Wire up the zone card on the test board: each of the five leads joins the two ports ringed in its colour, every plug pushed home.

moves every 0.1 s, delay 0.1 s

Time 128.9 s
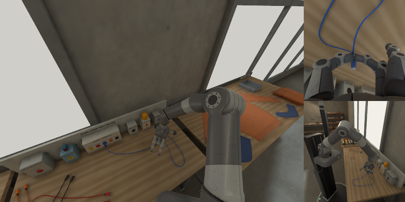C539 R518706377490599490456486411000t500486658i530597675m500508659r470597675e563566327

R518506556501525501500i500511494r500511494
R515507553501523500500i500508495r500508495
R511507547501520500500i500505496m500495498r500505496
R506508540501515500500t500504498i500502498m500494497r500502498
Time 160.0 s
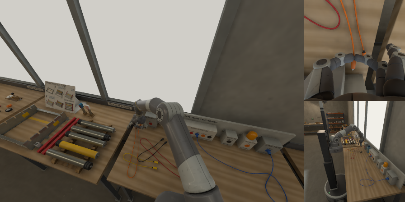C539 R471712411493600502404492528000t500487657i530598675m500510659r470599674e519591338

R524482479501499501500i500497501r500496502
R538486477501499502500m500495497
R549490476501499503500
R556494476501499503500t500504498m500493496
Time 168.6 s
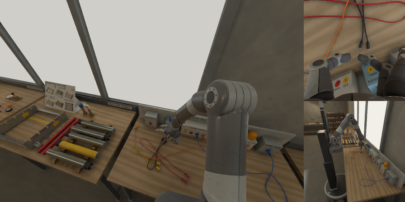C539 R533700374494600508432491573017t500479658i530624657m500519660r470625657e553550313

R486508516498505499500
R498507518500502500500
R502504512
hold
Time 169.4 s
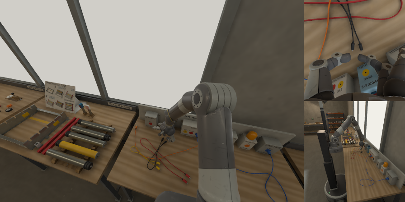C539 R528704381495600506438492578017t500479658i530624657m500519660r470625657e547555320

R504533503500504500500
R503533503501504501500
R502527501501503501500
R502519500
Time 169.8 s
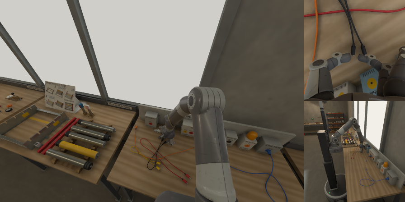C539 R530718382495600506442492581017t500479658i530624657m500519660r470625657e546564327

R500512500
R500507500
R500504499
R500504498
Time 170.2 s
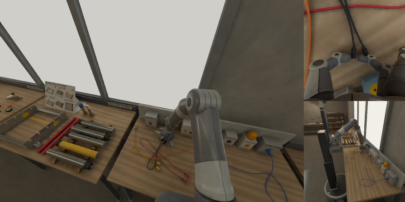C539 R530722383495600507443491581016t500479658i530624657m500518659r470625657e546568330

R496504496
R492504494m500502502
R490503492
R489503491m500503503
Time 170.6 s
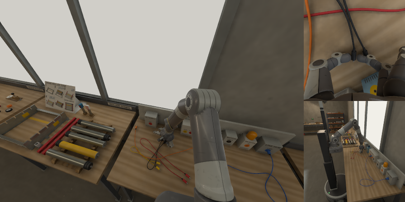C539 R528722382494600508443490582015t500479658i530624657m500517658r470625657e545567330

R489503492m500504504
R490504493
R493504495
R497505498t500504500m500500503
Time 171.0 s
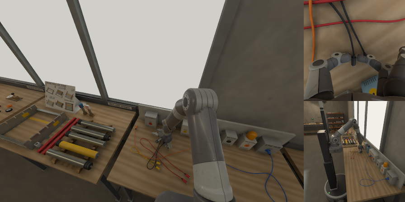C539 R524722379494600508443490581014t500479658i530624657m500517658r470625657e542566329

Rt500505500m500497502
Rt500505500
Rt500504500m500498502
Rt500504500m500498502
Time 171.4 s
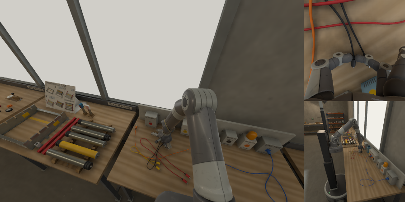C539 R524723378494600508443490581005t500483658i530624657m500511658r470625657e541566329

Rt500504500m500498502
Rt500504500m500498502
Rt500501499i500499501m500499500r500499501
R501504499498500499500t500503497i500494505m500494496r500495504
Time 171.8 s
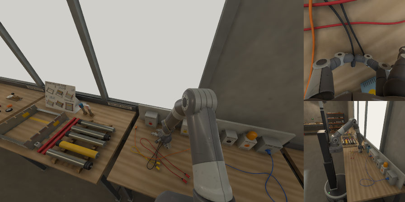C539 R524722379494600508442490581000t500486658i530624657m500510659r470625657e541566329

Rt500506495i500493506m500489493r500493506
Rt500507495i500492506r500493506
R500500499t500508496i500492506m500488494r500492506
R500496499i500492506r500492506
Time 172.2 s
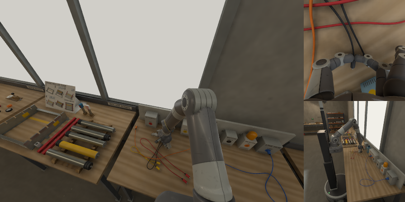C539 R524722378495600508442491581000t500487656i530617663m500509658r470618663e541566329

R500490500i500492505r500492506
R500483500t500508496i500492505m500487493r500492505
R501480499i500492505r500492505
R501481500i500492505
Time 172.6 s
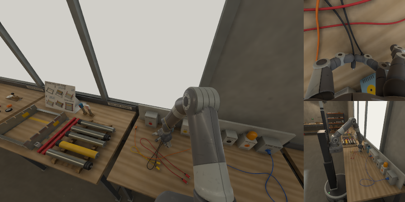C539 R524717378495600507442492581000t500487657i530607670m500509659r470608670e542563327

R500488500t500509495i500492505r500494504
Ri500493504r500495503
hold
Rm500486492r500499500
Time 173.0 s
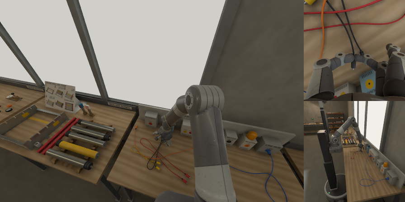C539 R524713378495600506442492581000t500487657i530598675m500509660r470601674e542560324

R500499499
R501491494r500499500
R504483488500499500500r500497501
R516481484502495501500
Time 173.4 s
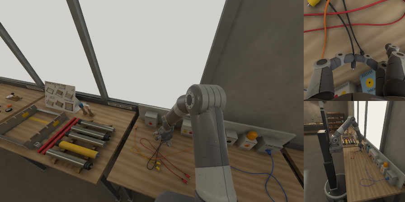C539 R524710376495600506442492581000t500487658i530597676m500509660r470600674e542558322

R530483483503492501500r500496501
R542488484502490501500
R547494487502488502500
R549498489503488502500
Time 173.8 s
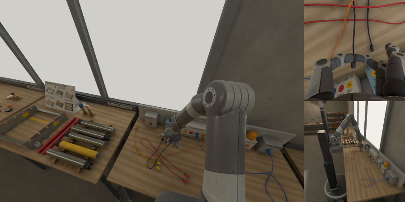C539 R538704369493599509432488572000t500487658i530597676m500509660r470595676e553551314

R550499490503489502500
R550500491502489502500
R550501493502489502500
R551502494503489503500
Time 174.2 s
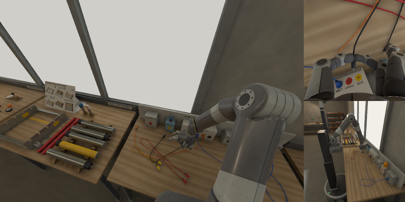C539 R560703365488599512421483558000t500487658i530597676m500509660r470595676e574550307

R551503494503490503500
R551504495502490502500
R550505496502489502500
R550506497502489503500e539520480
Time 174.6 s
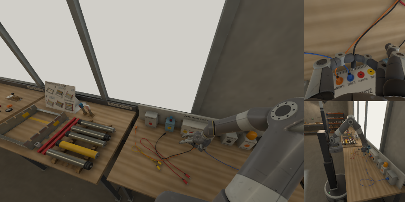C539 R583705363482597513413478544000t500487658i530597676m500509660r470595676e595556298

R550506499502489503500e536522481
R548507502502489503500
R546509504502490502500
R538510509502492502500
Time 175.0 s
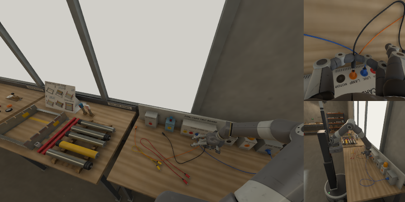C539 R604708363475596513408472527000t500487658i530597676m500509660r470595676e612566289

R529511513501495501500
R518510515500497500500
R509508514
R503504509
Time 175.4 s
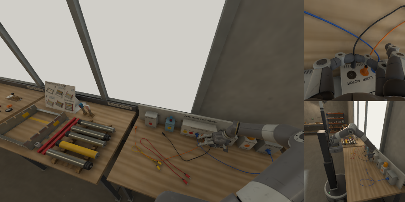C539 R616712368472595512407470520000t500487658i530597676m500509660r470595676e620577289

R501501503
hold
hold
R501499505501500499500
